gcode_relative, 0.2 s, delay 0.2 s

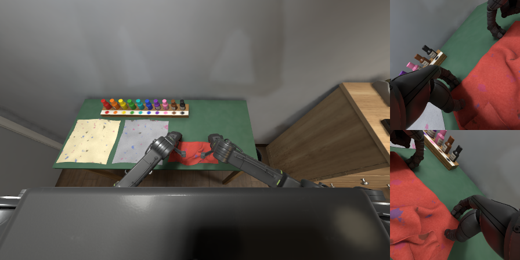R 387 -86 813, 0 0 -100, 99 11 0, 33, tips 13 17 104, 20 62 105, 5 62 105, -8 34 55, -18 33 50. L 398 89 813, 0 -1 -100, -98 21 0, 33, tips 13 -17 104, 20 -62 105, 5 -62 105, -8 -34 56, -18 -33 50. Base. Head 0 62. Camera 115 0 1493, 47 0 -88, 0 -100 0

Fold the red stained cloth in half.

T1 G91 G1 X0.0 Y0.0 Z0.0 A0.0 B0.0 C0.0 S4.9
T1 M100 (thumb) 1.4 10.4 -2.1
T1 M100 (index) -0.5 -5.7 -0.5
T1 M100 (middle) 0.0 -4.9 -0.7
T1 M100 (ring) 0.0 0.0 -1.0
T1 M100 (little) -0.1 0.0 -1.0
T2 G91 G1 X0.0 Y0.0 Z0.0 A0.0 B0.0 C0.0 S6.2
T2 M100 (thumb) 0.5 -11.6 -3.0
T2 M100 (index) -0.6 6.3 -1.6
T2 M100 (middle) 0.0 6.3 -1.6
T2 M100 (ring) 0.0 0.0 -1.0
T2 M100 (little) 0.4 0.0 -1.0
